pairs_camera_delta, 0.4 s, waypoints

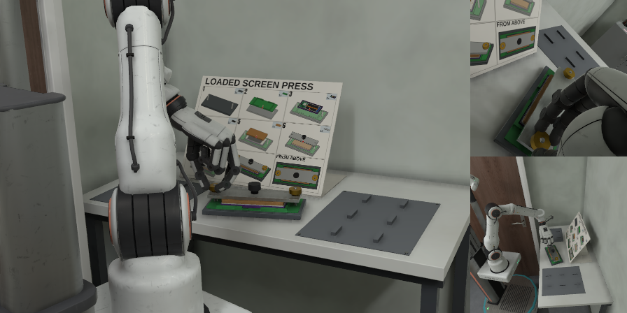R -50 64 1448, 3 96 27, 98 2 -18, 16, tips 22 47 176, 35 87 179, 8 81 176, -14 61 80, -31 59 72. Base. Camera 519, -3 -96 -27

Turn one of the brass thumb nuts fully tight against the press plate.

position x=+0 y=+0 z=+4 rotation rx=+0.1 ry=+16.3 rz=+4.7 grip=-16 thumb thumb_x=+12 thumb_y=+33 thumb_z=-13 index index_x=-5 index_y=-22 index_z=-8 middle middle_x=+0 middle_y=-7 middle_z=-3 ring ring_x=+0 ring_y=+0 ring_z=+0 little little_x=+1 little_y=+0 little_z=+0 | base forward=+0 left=+0 turn_left=+0.0
